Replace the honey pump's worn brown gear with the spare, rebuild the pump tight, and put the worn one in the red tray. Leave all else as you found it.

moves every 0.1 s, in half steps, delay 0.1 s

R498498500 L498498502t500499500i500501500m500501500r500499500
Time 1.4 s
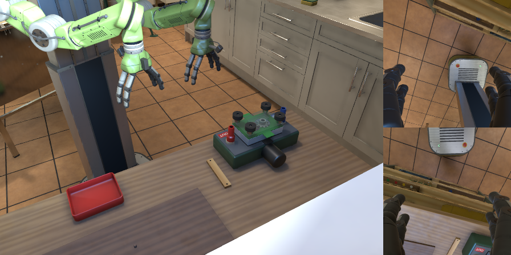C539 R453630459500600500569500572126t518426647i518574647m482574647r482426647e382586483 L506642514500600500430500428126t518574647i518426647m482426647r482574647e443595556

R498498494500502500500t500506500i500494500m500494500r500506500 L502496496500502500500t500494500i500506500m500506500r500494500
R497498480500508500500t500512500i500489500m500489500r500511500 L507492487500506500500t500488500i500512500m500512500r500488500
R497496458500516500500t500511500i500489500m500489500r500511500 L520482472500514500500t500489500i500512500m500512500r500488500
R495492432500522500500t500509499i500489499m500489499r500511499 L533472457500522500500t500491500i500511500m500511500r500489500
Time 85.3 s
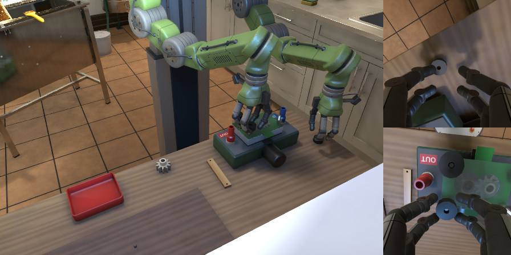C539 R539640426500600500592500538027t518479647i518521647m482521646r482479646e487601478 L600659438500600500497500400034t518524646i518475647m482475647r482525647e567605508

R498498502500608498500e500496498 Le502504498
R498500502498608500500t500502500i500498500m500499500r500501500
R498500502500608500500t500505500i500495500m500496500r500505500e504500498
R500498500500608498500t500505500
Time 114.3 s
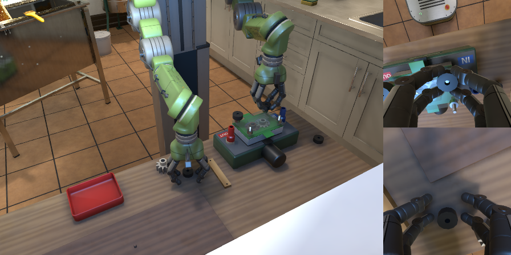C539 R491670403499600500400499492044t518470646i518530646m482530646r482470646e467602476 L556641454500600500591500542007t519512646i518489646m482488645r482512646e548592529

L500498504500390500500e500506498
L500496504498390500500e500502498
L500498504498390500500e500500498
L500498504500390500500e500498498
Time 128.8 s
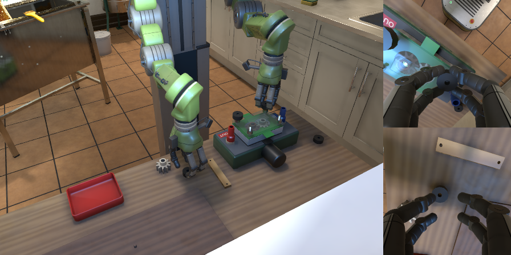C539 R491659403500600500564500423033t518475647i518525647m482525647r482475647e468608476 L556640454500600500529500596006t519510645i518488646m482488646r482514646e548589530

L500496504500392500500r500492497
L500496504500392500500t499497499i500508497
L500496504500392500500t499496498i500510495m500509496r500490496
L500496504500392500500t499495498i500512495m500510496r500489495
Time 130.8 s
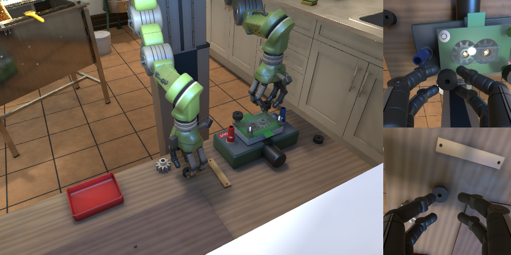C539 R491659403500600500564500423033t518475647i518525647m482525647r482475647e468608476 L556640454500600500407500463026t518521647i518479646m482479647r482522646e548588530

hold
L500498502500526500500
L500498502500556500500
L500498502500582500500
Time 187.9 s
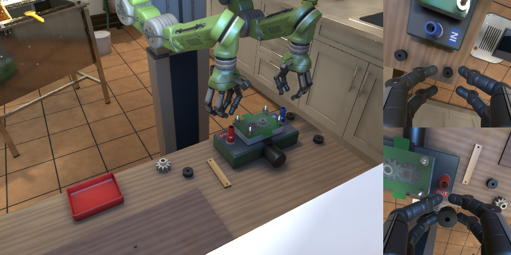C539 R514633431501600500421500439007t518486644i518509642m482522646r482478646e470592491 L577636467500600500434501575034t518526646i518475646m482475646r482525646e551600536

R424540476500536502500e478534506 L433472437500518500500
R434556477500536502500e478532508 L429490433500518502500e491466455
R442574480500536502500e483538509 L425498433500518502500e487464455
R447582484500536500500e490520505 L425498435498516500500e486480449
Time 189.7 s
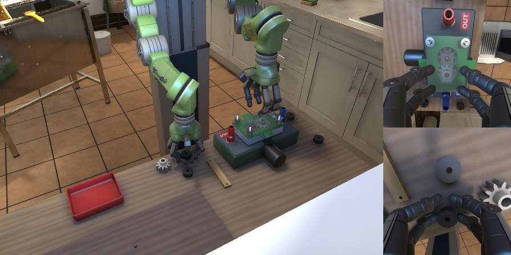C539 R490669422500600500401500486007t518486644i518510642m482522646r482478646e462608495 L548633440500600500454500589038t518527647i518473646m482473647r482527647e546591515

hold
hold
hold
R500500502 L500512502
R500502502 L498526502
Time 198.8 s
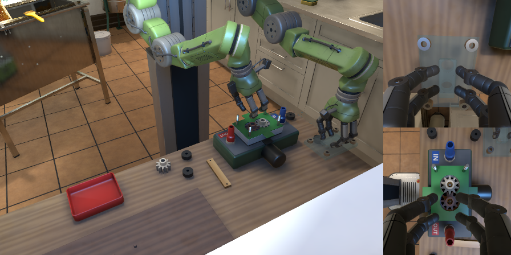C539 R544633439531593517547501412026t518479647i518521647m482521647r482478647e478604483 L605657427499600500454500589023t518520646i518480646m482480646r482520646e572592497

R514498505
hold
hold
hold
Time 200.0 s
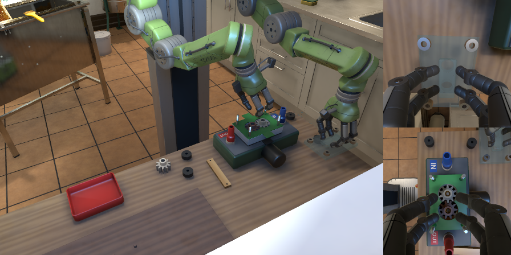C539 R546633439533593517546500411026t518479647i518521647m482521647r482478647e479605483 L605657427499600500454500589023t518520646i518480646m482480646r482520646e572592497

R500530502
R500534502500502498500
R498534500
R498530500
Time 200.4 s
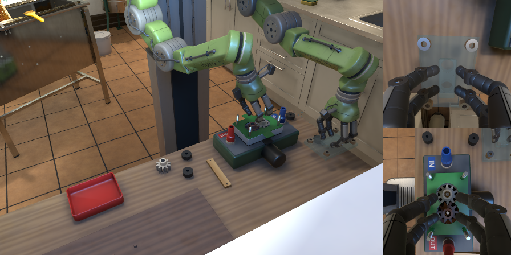C539 R547640439533593517545500411026t518479647i518521647m482521647r482478647e478609484 L605657427499600500454500589023t518520646i518480646m482480646r482520646e572592497

R498524502500500500500
R498520502
R498512502
hold
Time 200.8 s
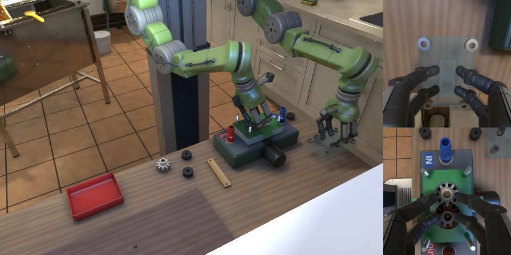C539 R547645439533593517545500411026t518479647i518521647m482521647r482478647e477610484 L605657427499600500454500589023t518520646i518480646m482480646r482520646e572592497

hold
Rt500503500i500497500m500497500r500503500
Rt500506500i500495500m500495500r500505500
Rm500495500r500505500
Rt500502499i500498499m500498499r500502499
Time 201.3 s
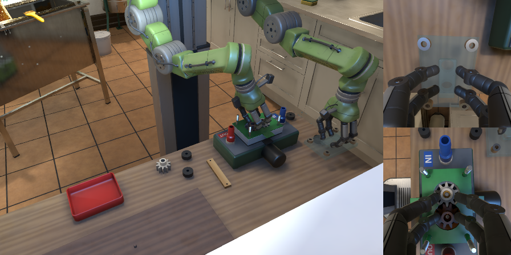C539 R547646439533593517545500411018t518484647i518517647m482517647r482482647e477610485 L605657427499600500454500589023t518520646i518480646m482480646r482520646e572592497

Rt500505498i500493498m500493498r500507498
Rt500508497i500489496m500488496r500512496
Rt500509497i500487496m500486495r500514495
hold
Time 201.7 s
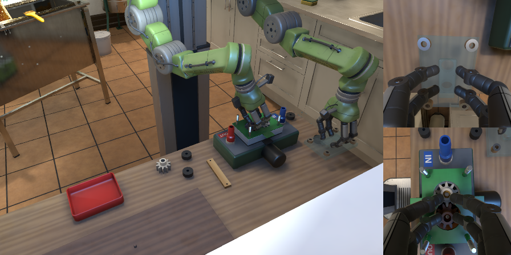C539 R547646439533593517545500411001t518491644i518508643m482515646r482484646e477610485 L605657427499600500454500589023t518520646i518480646m482480646r482520646e572592497

Rt500494502i500507503m500500501r500501500
Rt500493503r500501501
hold
Rm500498499
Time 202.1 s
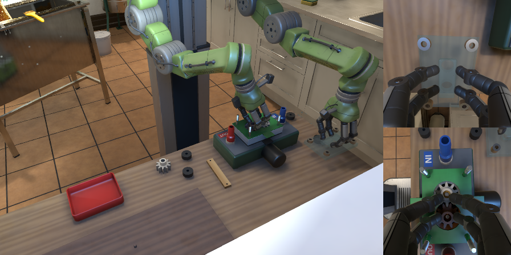C539 R547645439533593517545500411012t518486646i518513646m482517647r482484647e477610485 L605657427499600500454500589023t518520646i518480646m482480646r482520646e572592497

hold
R498498502m500497499
R498494502r500503499
R498490502m500496499
R498486502
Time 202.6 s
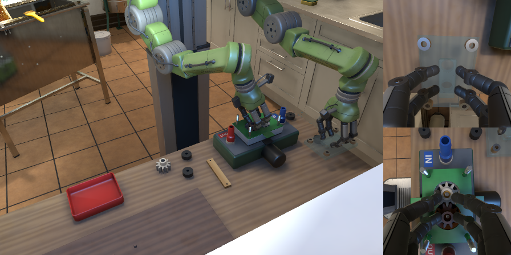C539 R547645439533593517545500411013t518485647i518515646m482517647r482484647e477610484 L605657427499600500454500589023t518520646i518480646m482480646r482520646e572592497

R498482502
R498478502m500496499r500504499
R498478502 Lt500492497i500510497r500487495
R498480500r500504498
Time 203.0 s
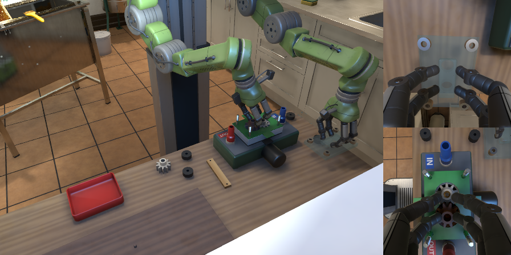C539 R547641439534593517545500411013t518485647i518515646m482516647r482484647e478609484 L605657427499600500454500589023t518520646i518480646m482480646r482520646e572592497

R498482500m500495499
R498484502r500505498
R498486502
hold
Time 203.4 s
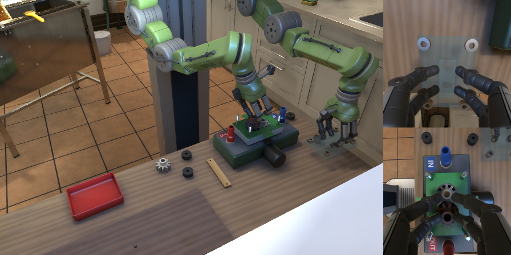C539 R547638439534593517545500411013t518485647i518515646m482516647r482484647e478607483 L605657427499600500454500589023t518519646i518480646m482480646r482519646e572592497

hold
Rm500494498
hold
R498496502r500506498
R498484502
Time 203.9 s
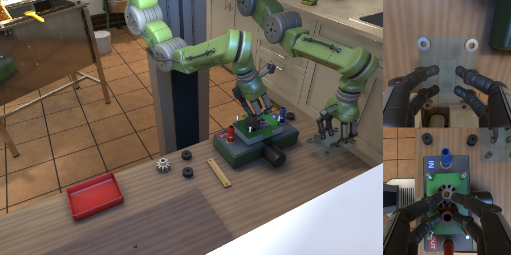C539 R547637439533593517545500411013t518485647i518515646m482516647r482484647e478607483 L605657427499600500454500589023t518519646i518480646m482480646r482519646e572592497

R498472502500498500500m500494497
R498462496500490500500
R495458492500482500500m500494497
R495466486500472500500r500507498
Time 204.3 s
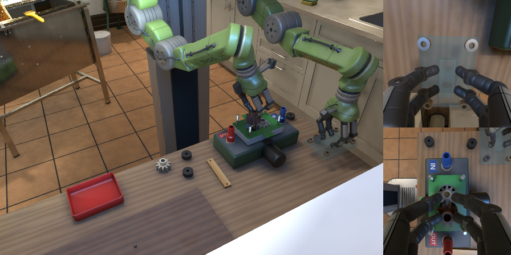C539 R547631438533593519549500413013t518485647i518515646m482516646r482484647e480602481 L605657427499600500454500589023t518519646i518480646m482480646r482519646e572592497

R495480484500466500500
R495490482500464500500m500493498
R495496482500464500500r500507498
R495496482500462500500
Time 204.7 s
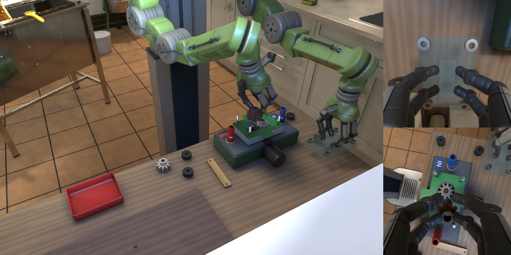C539 R546628435527593527569500428013t518485647i518515646m482516646r482484647e483594475 L605657427499600500454500589023t518519646i518480646m482480646r482519646e572592497

R493498482498462500500
R493498482498464500500r500508498e516452475 Le502498496
R495498482500464500500
R495498484500462500500
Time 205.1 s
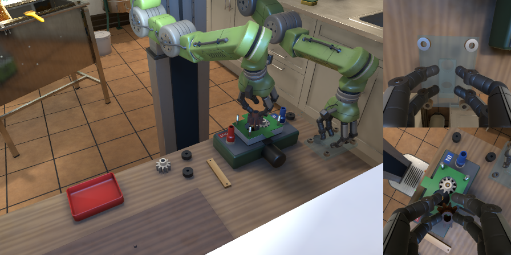C539 R545627431519593533587500450013t518485647i518515646m482516647r482484647e487584469 L605656427499600500454500589023t518519646i518480646m482480646r482519646e572592497

R495498484500462500500m500492498
R495496482498464500500r500508497
R495498482498464500500
R495498484500462500500 Lt500493498m500512496r500488496
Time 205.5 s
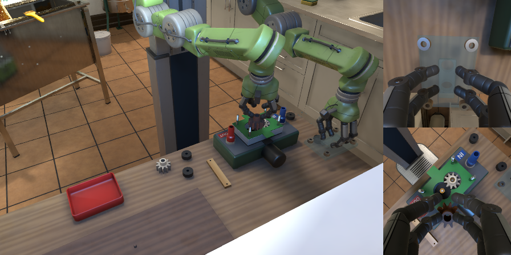C539 R544627427509593537597500476013t518485647i518515646m482516647r482485647e491576464 L605657427499600500454500589023t518519646i518480646m482480646r482519646e572592497

R495498484500462500500
R495498484498464498500m500491497e522482476
R495498484498464498500r500508497e522490478
R495498484500464500500e524486478
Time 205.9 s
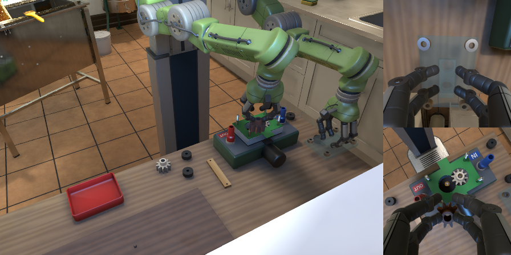C539 R543628423499593538600500504013t518485647i518515646m482516647r482485647e496571459 L605657427499600500454500589023t518520646i518480646m482480646r482519646e572593497

R493496484500462500500e524480478
R493498486498462500500e523486482
R495498486498462500500m500490496e521492484 Le502490496
R495498484500464500500e521490484
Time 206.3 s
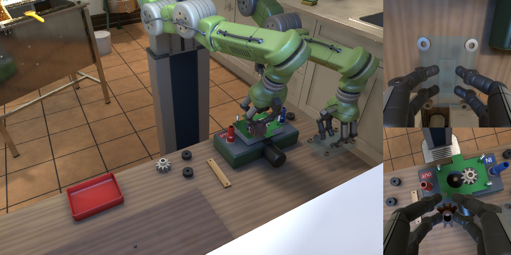C539 R542628419488593536595500532013t518485647i518515646m482516647r482485647e500568456 L605657427499600500454500589023t518520646i518480646m482480646r482519646e572592497

R495496484500464500500r500508496e519488485
R493498486498464500500e517492489
R493496484498462500500e517498491 Le502496496
R493498484500462500500
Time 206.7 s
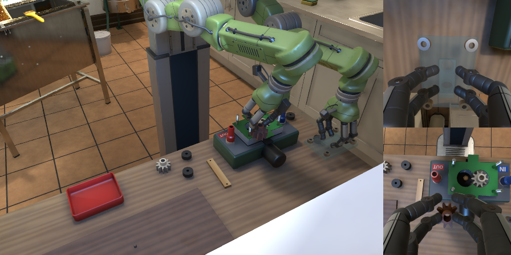C539 R541628415479593531582500557013t518485647i518515646m482515647r482484646e504566454 L605657427499600500454500589023t518520646i518480646m482480646r482519646e572592497

R495498488500466500500r500509497
R496498494500478498500
hold
R494498502498500500500r500510497
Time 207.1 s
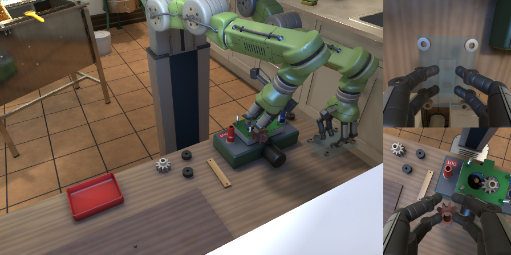C539 R540628412473593527569499573013t518485647i518515646m482515647r482484646e505565453 L605657427499600500454500589023t518520646i518480646m482480646r482519646e572592497

hold
hold
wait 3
R496496504
Rr500511497
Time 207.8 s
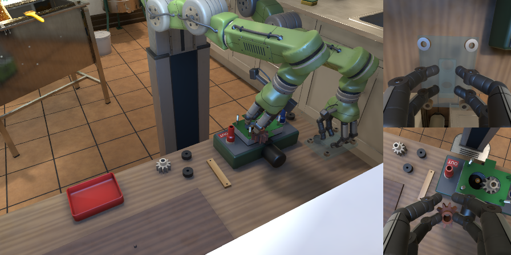C539 R540628412473593526569500572013t518485647i518515646m482515647r482484646e505565454 L605657427499600500454500589023t518520646i518480646m482480646r482519646e572592497

R496498504
Rm500490497
hold
R496498500500494500500
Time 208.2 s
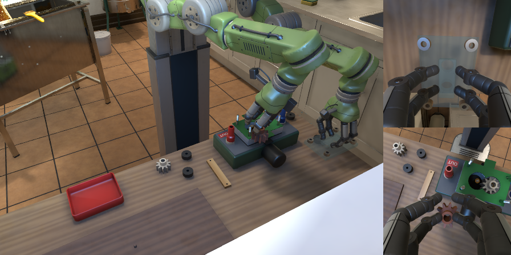C539 R540627412473593526569500572013t518485647i518515646m482516647r482485647e505565454 L605657427499600500454500589023t518520646i518480646m482480646r482519646e572592497

R494498494500480500500e508504495 Le502494496
R493498488500468500500m500489496
R493500486500462500500
R493500486500462500500r500511496e508510499 Le502494496
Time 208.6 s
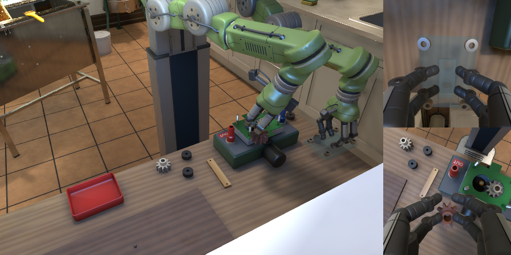C539 R540628409469593521556500583013t518485647i518515646m482516647r482485647e507565454 L605657427499600500454500589023t518520646i518480646m482480646r482519646e572592497

R493500486500464500500e506516502 Le502492496
R493502488500464500500
R493502486500462498500
R493504486498462498500m500489495
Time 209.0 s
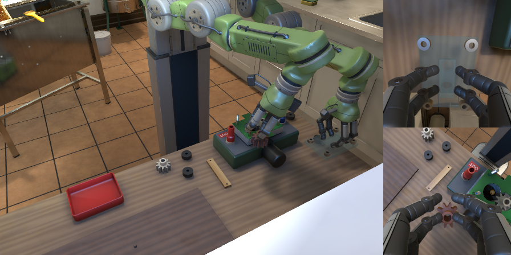C539 R539628405464593512531499595013t518485647i518515646m482516647r482485647e507567455 L605657427499600500454500589023t518520646i518480646m482480646r482519646e572591497

R493506486498464500500
R491508487500464500500
R491508487500464500500m500489496r500511495
R491510487498464500500
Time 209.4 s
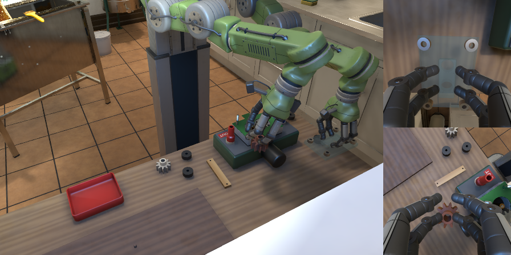C539 R538630401463593502503499600013t518485647i518515646m482515646r482485647e507570457 L605657427499600500454500589023t518520646i518480646m482480646r482519646e572591497

R493512486498464500500m500488496
R493516486500466500500
R493522488500466500500
R493528488500466500500
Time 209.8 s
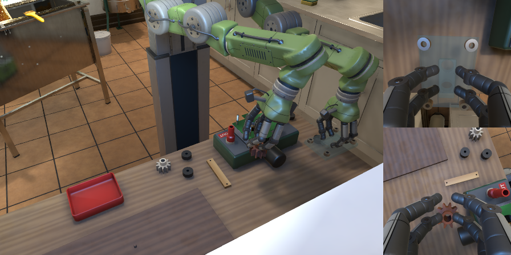C539 R537634398463593492477499597013t518485647i518515646m482516646r482485646e505574459 L605657427499600500454500589023t518520646i518480646m482480646r482519646e572591497

R493536490500470500500 Lr500489497
R493540490498476498500
R494542494498484498500r500511496
R494540498500490500500
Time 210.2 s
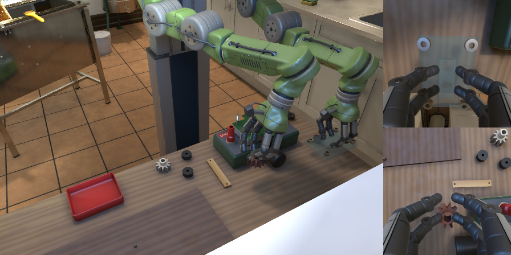C539 R536642395466593484458500591013t518485647i518515646m482515646r482485646e503581461 L605657427499600500454500589023t518520646i518480646m482480646r482520646e572591497

R496538500
R498538502
R498538504
R498538504m500487496
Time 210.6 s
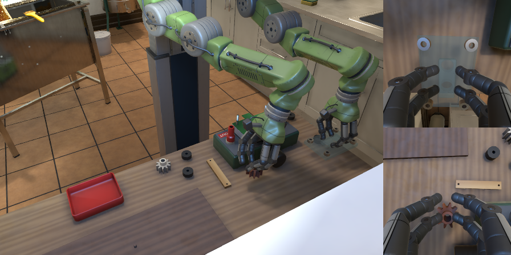C539 R536651394466593484455499589013t518485647i518515646m482515646r482485646e503585460 L605657427499600500454500589023t518520646i518480646m482480646r482520646e572591497

R496538502
R496536502
R496530502
R498522504
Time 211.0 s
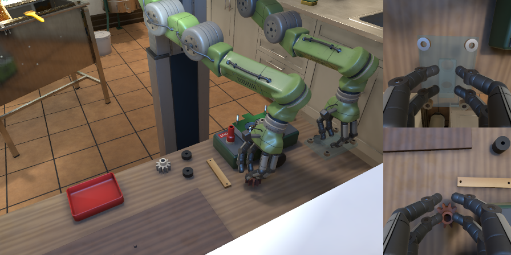C539 R536660394466593484455499589013t518485647i518515646m482515647r482485646e504587460 L605657427499600500454500589023t518520646i518480646m482480646r482520646e572591497

hold
R498500502m500487495
hold
Rr500512496
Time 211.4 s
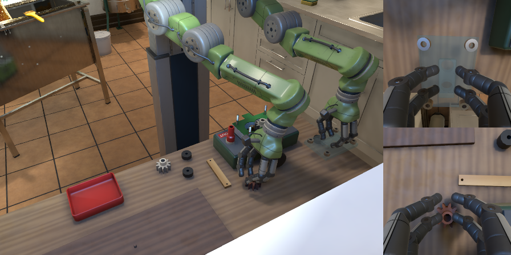C539 R536662394466593483455500589013t518485647i518515646m482515647r482485646e504588459 L605657427499600500454500589023t518520646i518480646m482480646r482520646e572591497

Rt500497500i500503500m500490495r500509497
Rt500491500i500509500m500497496r500502497
Rt500490500i500510500m500501496r500499497
Rm500503497r500497498
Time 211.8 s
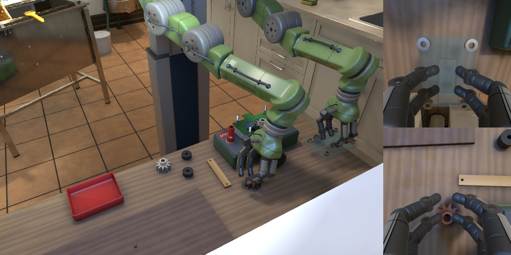C539 R536662394466593483455500589023t518480647i518519646m482515645r482484646e504588459 L605657427499600500454500589023t518520646i518480646m482480646r482520646e572591497

Rm500504499r500496499
Ri500502500m500505500r500495500
Rm500507503r500494502
Rm500506503r500495502
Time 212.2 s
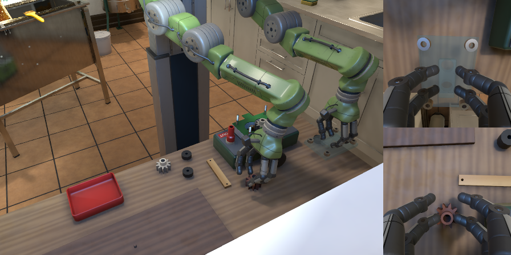C539 R536662394466593483455500589034t518475647i518525646m482520644r482479644e504588460 L605657427499600500454500589023t518520646i518480646m482480646r482520646e572591497

hold
Rm500502501r500498501
hold
R496496504
R496484504
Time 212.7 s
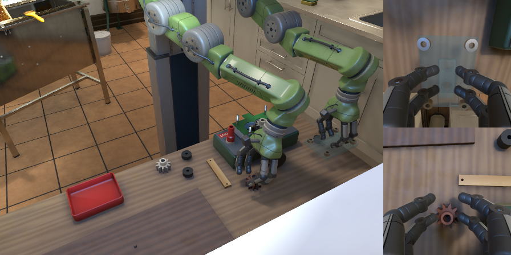C539 R536662394466593483455500589034t518475647i518525646m482525646r482475647e504588460 L605657427499600500454500589023t518520646i518480646m482480646r482520646e572591497

R496470502
R496450502
R496436502
R498428502e500480500
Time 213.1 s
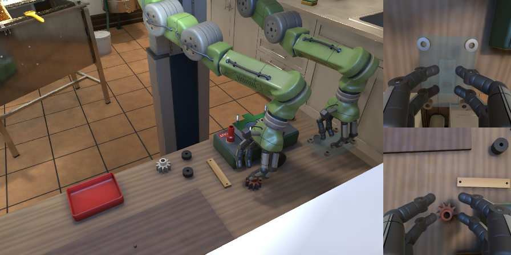C539 R536652394467593483455500589034t518475647i518525646m482525646r482475647e503585461 L605657427499600500454500589023t518520646i518480646m482480646r482520646e572591497

R496428502
R492430503500506500500
R488434505500512500500t500502500i500498500m500498500r500502500
R482450507500522500500t500503499i500496499m500496499r500505499
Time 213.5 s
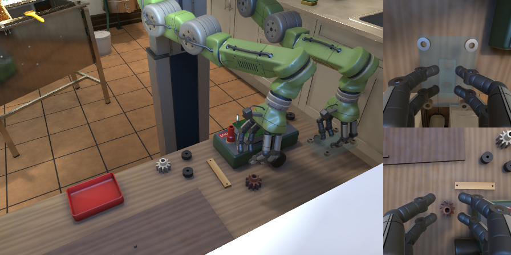C539 R535638395466593484459500591034t518475647i518525646m482525646r482475647e502581461 L605657427499600500454500589023t518520646i518480646m482480646r482520646e572591497

R477466510500532502500t500502500i500498500m500498500r500502500
R473482510502536502500t500503499i500497499m500496499r500504499
R473488510502536500500t500506499i500492498m500492498r500508498
R471496512500536500500t500499500i500500501m500501500r500499500
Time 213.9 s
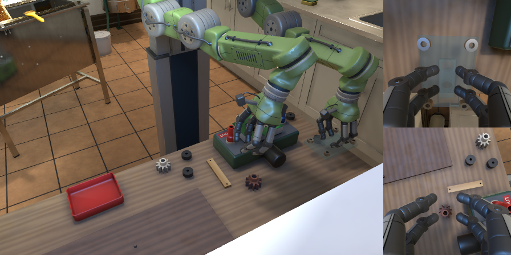C539 R530633397463593494482500598026t518479646i518521645m482520645r482480646e501577459 L605657427499600500454500589023t518520646i518480646m482480646r482520646e572591497

R471498510500536500500t500498501i500502501m500503501
R471500510500536500500
R471500512500538500500
R471502512500538502500
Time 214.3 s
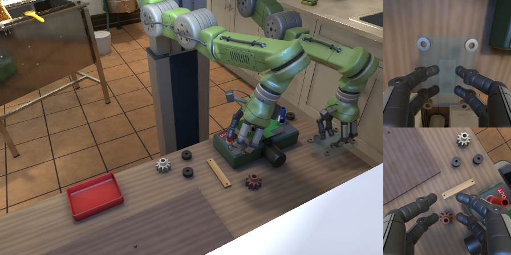C539 R524633399463593504510500599029t518477647i518522646m482523646r482477646e498576457 L605657427499600500454500589023t518520646i518480646m482480646r482520646e572591497

R473502510500536500500
R473502510500536500500
R471502512500536500500
R471504512500536500500
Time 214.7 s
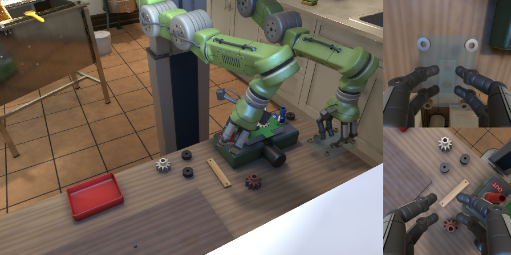C539 R519634401465593514537500593029t518477647i518523646m482523646r482477646e495577455 L605657427499600500454500589023t518520646i518480646m482480646r482520646e572591497

R471506510500536500500
R473506510500536500500
R473506510502536500500e483496489
R473508512502536500500e481494491 Le502500496
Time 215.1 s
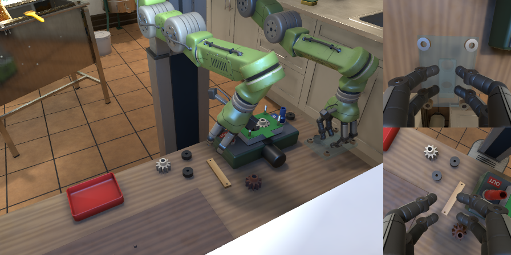C539 R513636403470593523561500579029t518477647i518523646m482523646r482477646e490577454 L605657427499600500454500589023t518520646i518480646m482480646r482520646e572591497

R473508510500536500500e479500493
R473508512500538500500e480506495
R475506512500534500500
R482504507500520500500
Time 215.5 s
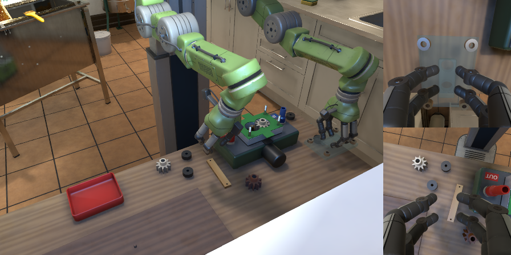C539 R508638405478593530580500560029t518477647i518523646m482523646r482477646e485578455 L605657427499600500454500589023t518520646i518480646m482480646r482520646e572591497

hold
hold
hold
hold
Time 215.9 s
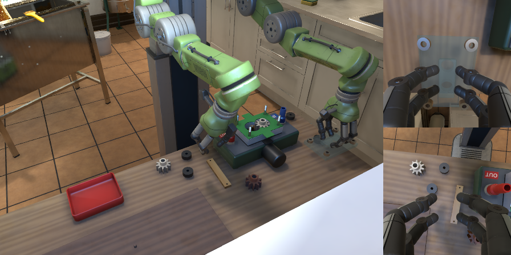C539 R508638405479593531582500558029t518477647i518523646m482523646r482477646e485578454 L605657427499600500454500589023t518520646i518480646m482480646r482520646e572591497

R486502507500516500500
R477506510500532500500e480504501 Le502498496
R471508512500536500500e476506504
R471506512500536500500e476506504 Le502498496
